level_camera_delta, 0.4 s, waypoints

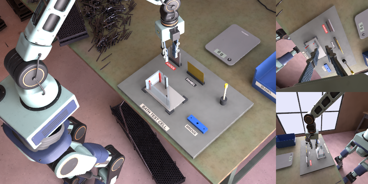R 28 1093 930, 0 100 -2, 90 1 44, 30. Camera 1290, -8 82 57, 100 9 0

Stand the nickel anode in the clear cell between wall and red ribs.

R526545593501474499500
